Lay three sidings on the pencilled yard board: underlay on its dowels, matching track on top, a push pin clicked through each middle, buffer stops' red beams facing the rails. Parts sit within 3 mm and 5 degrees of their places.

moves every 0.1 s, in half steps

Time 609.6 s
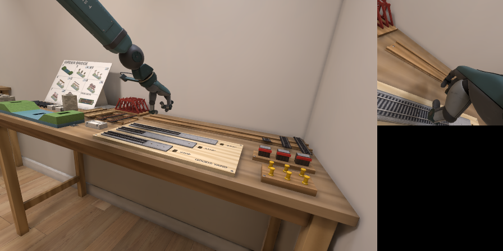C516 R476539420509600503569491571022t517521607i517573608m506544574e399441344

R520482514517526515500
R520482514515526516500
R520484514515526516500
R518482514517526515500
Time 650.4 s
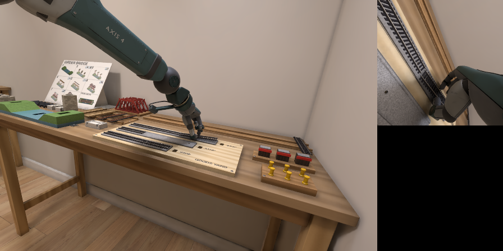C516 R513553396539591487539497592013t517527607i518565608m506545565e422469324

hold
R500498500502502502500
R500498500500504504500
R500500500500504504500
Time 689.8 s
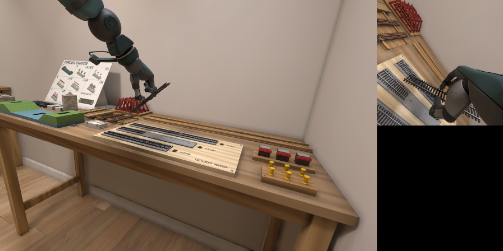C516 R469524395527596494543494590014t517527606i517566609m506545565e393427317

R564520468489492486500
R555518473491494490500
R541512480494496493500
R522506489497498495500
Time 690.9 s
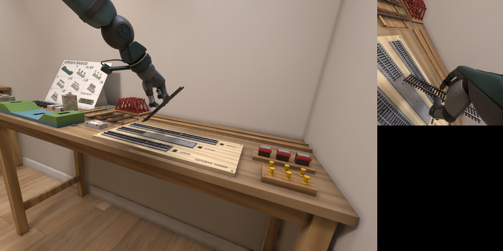C516 R480527390535593489538496592014t518527606i517566609m506545565e398433316

R498538511496490493500
R500548510496492493500t499502499i501494497
R505544505499496494500
R514542497499498496500
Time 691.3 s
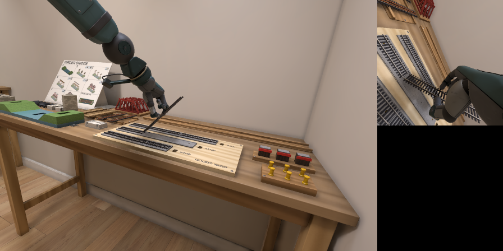C516 R481537391539591489533497594014t517527607i517566609m506545565e400438318

R520540491499500496500
R522540491499500496500
R520542491499500496500
R517544492499500496500
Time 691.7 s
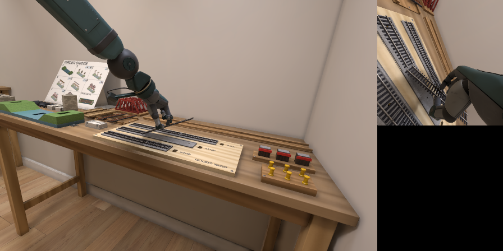C516 R485545390541590488533497594014t517526607i517566609m506545565e404445319

R513542493
R509534496
R505526497
R502516500t500501499m500499501
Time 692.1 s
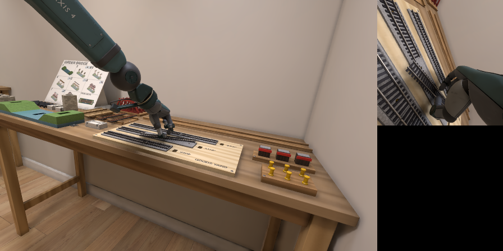C516 R487552389542590488533497594010t517528606i518561607m506545565e406450320

R500510500t501501500i500498500
R500502500t501504500i500497501m500499509
Rt501504501
Rt500504500i500496501
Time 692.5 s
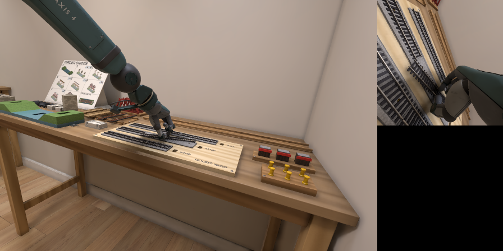C516 R487552389542590488533497594004t518531606i518559607m506543573e406451320

Rt500504500i500496500
R500500500i500498501
Rt499488501i498518500
Rt499485501i497522499
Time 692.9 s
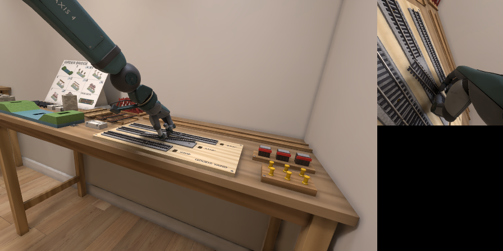C516 R487552389542590488533497594010t517528607i518564608m506544574e406451320

Ri497522498
Rt500496499i499508499
Ri500498501
Ri501494501
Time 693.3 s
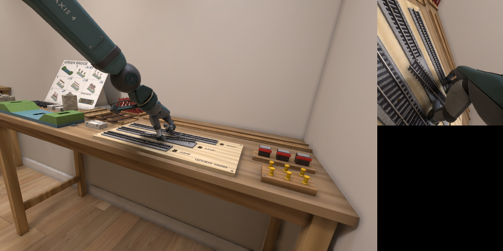C516 R487553389542590488533497594025t517520607i516576607m506544574e406451320

hold
hold
Ri500499500
hold
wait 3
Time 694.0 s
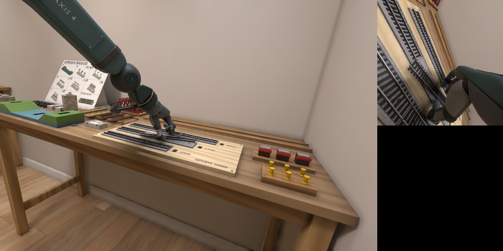C516 R487552389542590488533497594022t517521606i517573607m506544574e406451320

R536498498500502500500
R572496493498506499500
R586498490498506499500
R578500490498506499500
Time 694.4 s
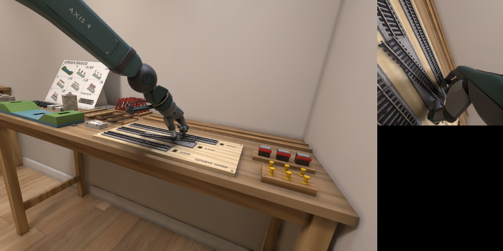C516 R500552387542590485536498593022t517521606i517573607m506544574e410460319

R559498490498504499500
R543500492
R528502495500502498500
R516506496
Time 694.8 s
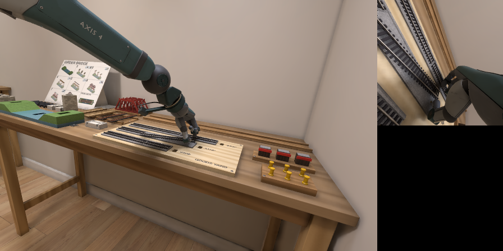C516 R509552386542589484538499592022t517521606i517573607m506544574e413471317

R508506498
R502508500
R499504496
R496502491
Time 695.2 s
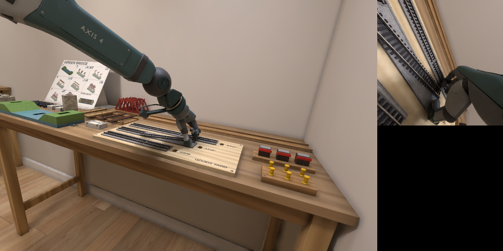C516 R509554385542589484538499592022t517521606i517573607m506544574e413472317

R495498489
R495498489
R495500489500500498500
R495500489
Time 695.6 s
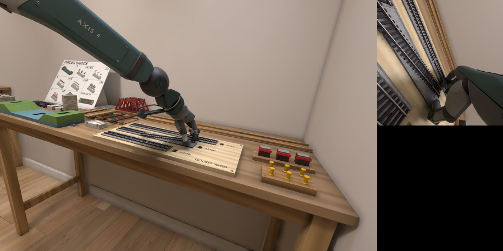C516 R508553383543589484538498592022t517521606i517573607m506544574e413468317

R495500489
R495500489
R495500489
R496500491
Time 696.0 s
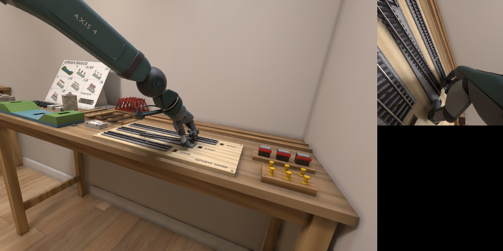C516 R507553381543589483539499592022t517521606i517573607m506544574e413465316

R499500494
hold
hold
Rt500505500i500495500
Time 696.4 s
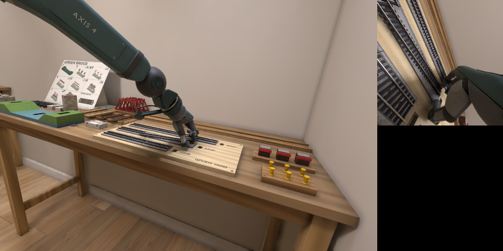C516 R507553380543588483539499592022t517521606i517573607m506544574e413464316

hold
hold
Ri500495500
Rt500501500
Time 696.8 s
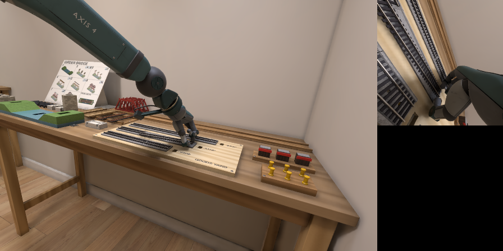C516 R507553380543588483539499592014t517526606i517567607m506544574e413464316

Rt500497500i500499500
Rt500501499i500498499m500500499
Rt500502499i500497499m500500497
hold
Rt500502500i500497500m500500497
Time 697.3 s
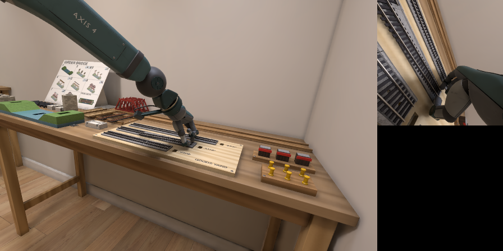C516 R507553380543589483539499592011t517527605i518564607m506544572e413464316

Rt500502500m500500497
Ri500498500m500500497
Rt500501500i500499500m500500499
R500498500t500499499i500500499m500500502
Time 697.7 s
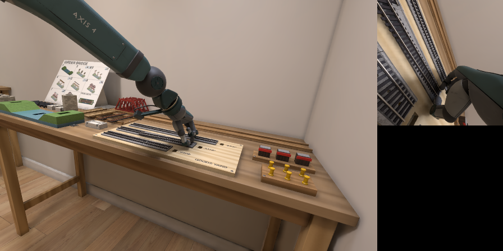C516 R507553380543588483539499592010t517528606i518563607m506544569e413464316

Rt500497499i500502499
Rt499494501i499505500
Rt499494500i499508500m500500502
Rt500496501i499507501m500500502
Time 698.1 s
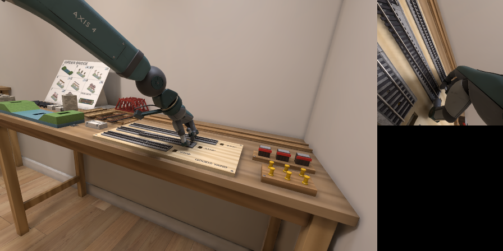C516 R507553380543589483539499592017t516523606i517568607m506544571e413463316

Rm500500502
R500496500m500500502
R500492500i500501500
R500492500
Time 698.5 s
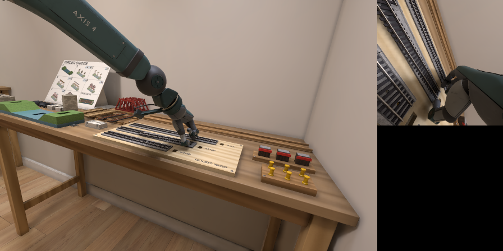C516 R507552380543588483539499592021t517522606i517572607m506543574e413463316

hold
R500498500
hold
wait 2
R466500514501500504500
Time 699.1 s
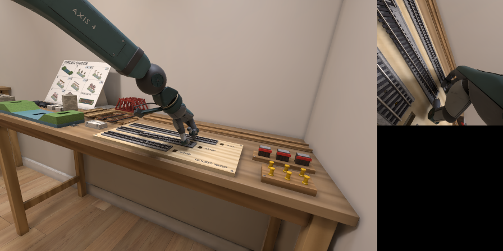C516 R507552380543589483539499592021t517522606i517573607m506543574e413463316

R433500528504498507500
R414498535504498509500
R413500531505500511500
R414500529505500511500
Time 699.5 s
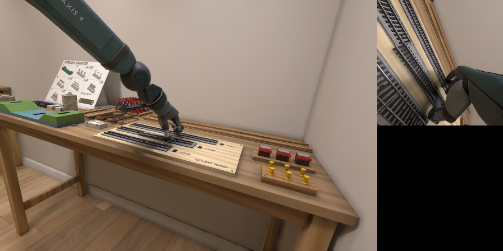C516 R491552386538591486538498593021t517522606i517573607m506543574e408453319

R412500529505500511500
R416500526503500512500
R425500520503500512500
R442500514502500508500
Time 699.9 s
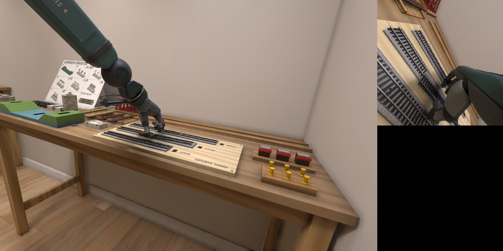C516 R474552391531594489538498592021t517522606i517573607m506543574e402446322

R457500510501500506500
R473504506
R484506504501500504500
R492506502
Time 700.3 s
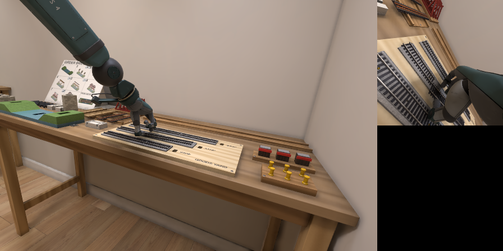C516 R468553393528595490538499592021t517522606i517573607m506543574e400443323

R497506503
R501504506500500500500
R504502507
R504500509
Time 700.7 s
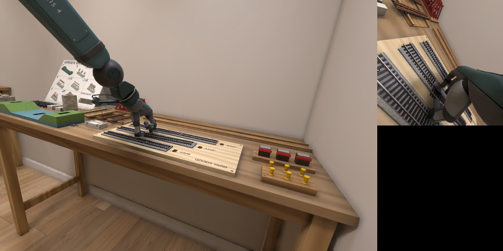C516 R468554394528595490538499592021t517522606i517573607m506543574e400445323

R502500510
R502500510
R502500510500500500500
Rt500499500
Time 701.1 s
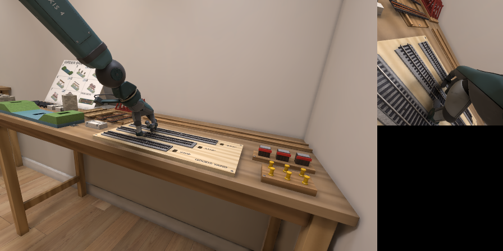C516 R469554396528596490538499592021t517522606i517573607m506543574e400446324

hold
hold
Rt500505500i500495500
hold
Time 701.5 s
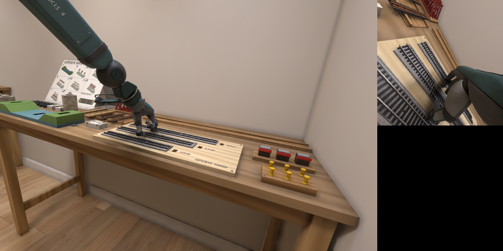C516 R469554396528596490538499592021t517521606i517572607m506543574e400446324

hold
Ri500495500
Rt500501500
Rt500497500i500499500
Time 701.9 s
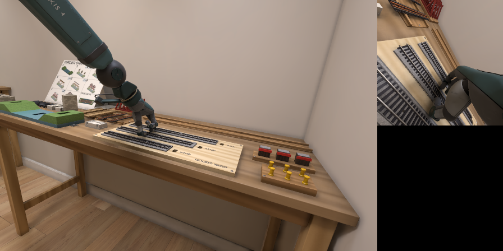C516 R469554396528596490538499592013t517526606i517566608m506543574e400446324

Rt500501499i500498499m500500499
Rt501504500i500499500m500500501
Rt501504500
Rt501500500m500500501
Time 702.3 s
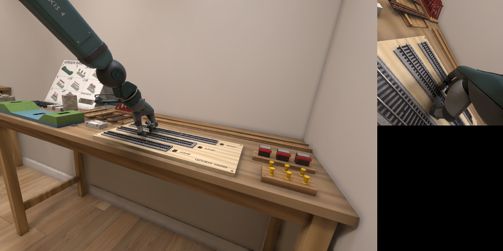C516 R469554396528596490538499592011t517528606i518564608m506543575e400446324

Rt500502499i500497499m500500498
Ri501496499m500500497
Rt500501499i501498499
R502498500t499497500i499504500m499500500
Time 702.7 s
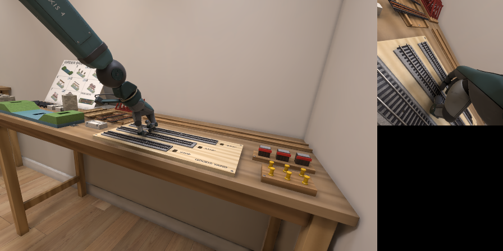C516 R469554396528596490538499592008t517529605i518562607m506543572e400446324

Rt499493502i498509501m500500502
R500498500t499492502i498510501
Rt500494501
hold
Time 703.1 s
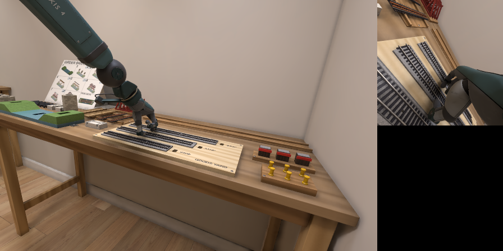C516 R469553396528596490538499592021t517521607i517572608m506543574e400446324

Rt500499499
hold
R500498500
Rt500505500i500495500
R500498500i501495500
Ri501495500
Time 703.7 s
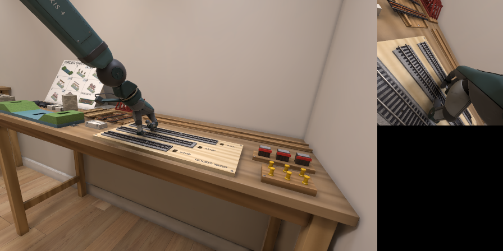C516 R469553396528596490538499592017t517524606i517569608m506543574e400446324

Ri501495500
Rt500501500
Rt500497500i500499500
Rt500501499i500497499m500500499
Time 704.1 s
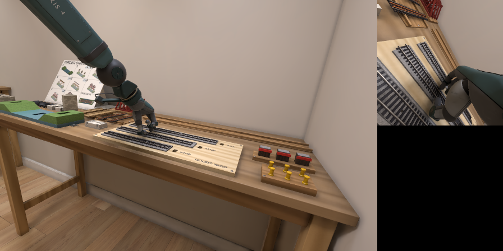C516 R469553396528596490538499592014t517525606i518565608m506543574e400446324

Rt501504500i500499500m500500501
Rt500501500m500501500
Rt500502499i500497499m500500498
R500502500t500500499i500499500m500501500
R500506500t500503499i500498499m500500499
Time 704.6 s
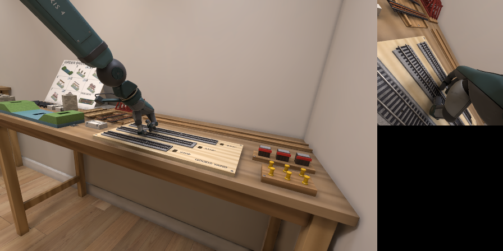C516 R469553396528596490538499592010t517528605i518562607m506544573e400446324

R500506500t501502501i500502501m500500502
hold
Rt500500501
Rt500504500i500495500
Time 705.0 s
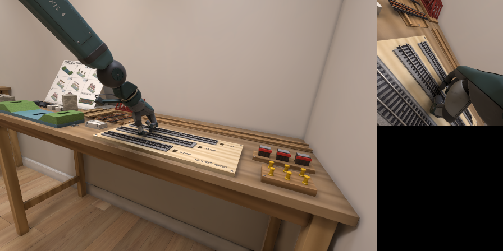C516 R469554396528596490538499592008t518530606i518564608m506543574e400447324

Rt500505500
hold
Rt500500499i500499499
Rt501502499i501497498m500500498
Rm500500497
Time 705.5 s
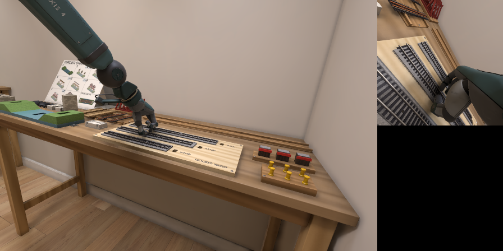C516 R469554396528596490538499592006t518532606i518561608m507544573e400447324

Ri501496498m500500497
Rt500503499m500500497
Rm500500497
hold
Rm500500497
hold
R504502499500502500500m500500497
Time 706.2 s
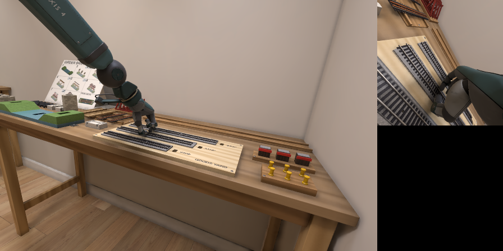C516 R469554396528596490538499592005t518532606i518561608m507544567e400447324

R506502499
R507502496
R507502496500502500500
R507502496
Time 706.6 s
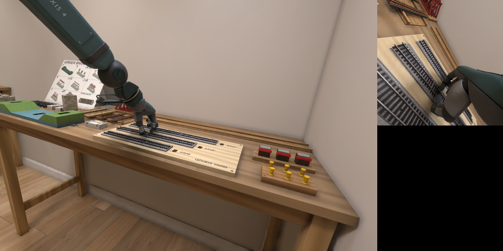C516 R470554396527596490539499592005t518532606i518561608m507544566e400447324

R506502499
R504502499
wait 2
Rt500501499i500498499
Rt501500500i500499500
Rt500498500i500502500
R502502500
Rt500498500
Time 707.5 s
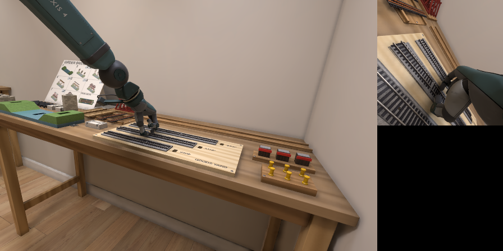C516 R471554395527596490539499592007t518531606i518562607m507544566e401447324

hold
R500500500t498489500i498512500m500500503
R500496500t499487500i498514500m500500505
R500494500t499489500i498514500m500500506
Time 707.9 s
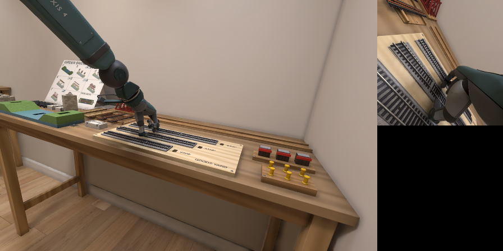C516 R471553395527596490539499592023t517520606i517573607m507543569e401447324

Rt500498500i499505500m500500505
Ri500499500m500500504
Ri500496500
Rt500502500
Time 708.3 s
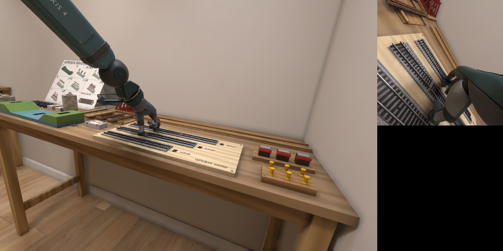C516 R471553395527596490539499592023t517520606i516574607m507543574e401447324

Rt500501500
hold
R500492500
R500478500
R491466504500500502500
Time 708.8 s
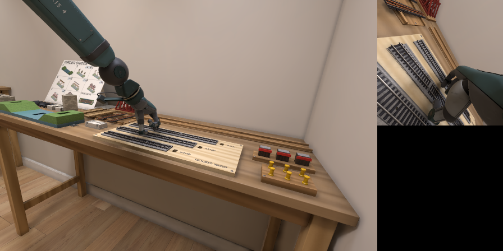C516 R471551395527596490539499592022t516521606i517573607m507543574e400446323

R474458512501500504500
R448462525501498506500
R422474537502498510500
R420488535503500512500
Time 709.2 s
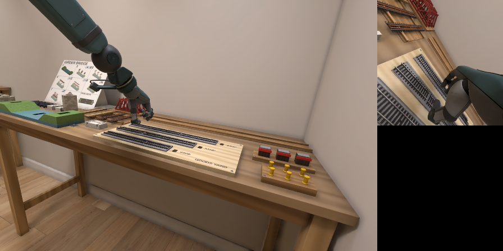C516 R461544400523597491539499592022t516521606i517573607m507543574e395439324

R439496527502500508500
R464498515501500504500
R483500506500500502500
hold
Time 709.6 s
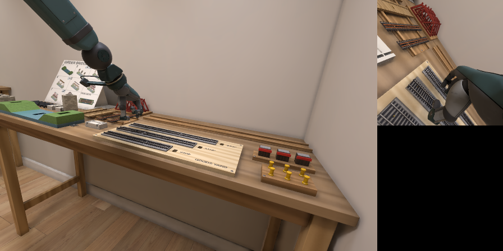C516 R452544403519598492539500592022t516521606i517573607m507543574e392437325

hold
hold
hold
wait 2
R500522498
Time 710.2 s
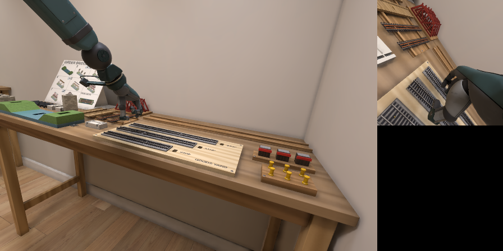C516 R452544404519598492539500592022t516521606i517573607m507543574e391437325

R500544498
R500546498502500500500
R500530500
R498518499
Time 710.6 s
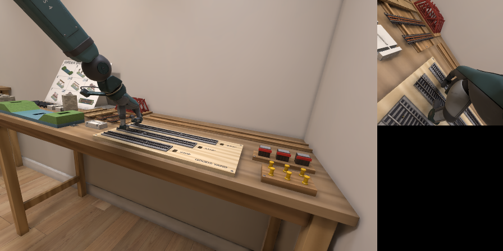C516 R452552403520598493539499592022t516521606i517573607m507543574e393441327

R498510500
R500506500
hold
hold
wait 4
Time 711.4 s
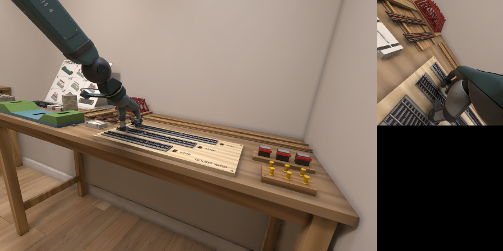C516 R452553403520598493539499592022t516521606i517573607m507543574e393442327

R486500503
R475500506500500502500t500502500i500497500m500500498
R467498508501500504500t501504500i501495500m499500500
R471498507501500504500
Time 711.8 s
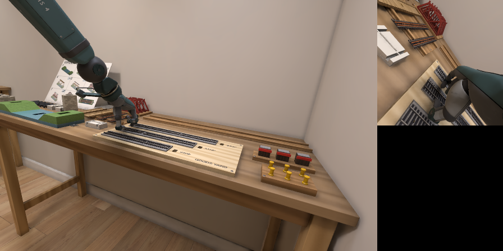C516 R447553405518598494539499592018t517523606i517569607m506543573e391441328

R481500505t501504500i501495500m500500501
Ri500496500
Rt500502500
Rt500502500
Rt500503500
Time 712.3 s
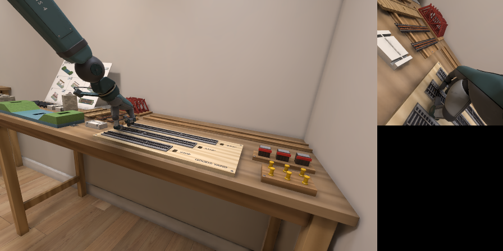C516 R445553405517598494538499592012t517527606i518565607m506543574e391440328

Rt500499500i500499500
Rt500501499i501497499m500500498
Ri500499500m500500501
Rt500503499i500498499m500500498
R500502500t500500501i499501501m500500501
R500504500t500501500i500498500
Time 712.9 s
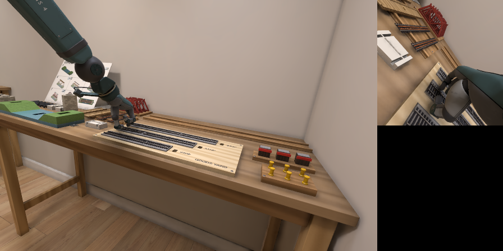C516 R445553405517598494538499592009t517529606i518563607m506543573e391440328

R500506500t500500501i500501501
R500504500
R500502500
Rt500505500i500495500
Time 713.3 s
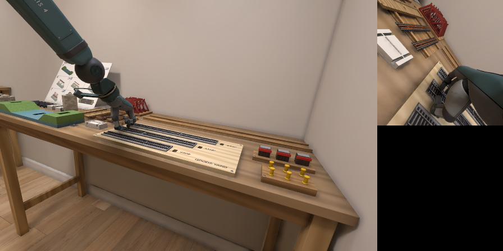C516 R445554405517598494538499592009t517530606i518564608m506543574e391441329

hold
hold
Rt500499500i500499499
Rt501502499i501497498m500500498
